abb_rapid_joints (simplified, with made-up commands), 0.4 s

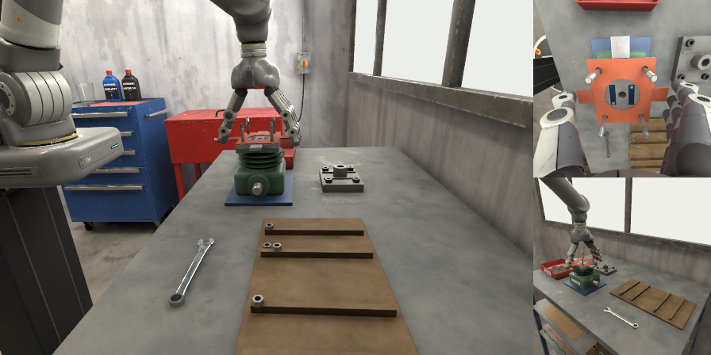R joints 21 21 30 107 -30 64 5, 561 38 149, 0 0 -100, 99 -14 0, 152, tips 0 -92 176, 30 90 178, 0 91 178, -30 91 178. Torso joints 742. Camera 608 -696 308, -4 94 -35, 100 3 -5
MoveAbsJ [21.2,20.6,30.3,107.4,-29.7,64.5,5.2], v10, fine, tool0;
g_MoveTo 152.3;
Set_thumb [0.0,-92.1,176.4];
Set_index [30.3,90.4,177.8];
Set_middle [0.0,90.9,177.8];
Set_ring [-30.3,90.5,177.9];
Set_torso [741.7];

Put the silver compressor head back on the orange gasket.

MoveAbsJ [21.5,18.6,30.6,105.7,-29.6,68.5,2.7], v80, fine, tool0;
g_MoveTo 151.9;
Set_thumb [0.0,-92.5,176.4];
Set_index [30.3,90.6,177.6];
Set_middle [0.0,90.2,177.9];
Set_ring [-30.3,90.3,178.0];
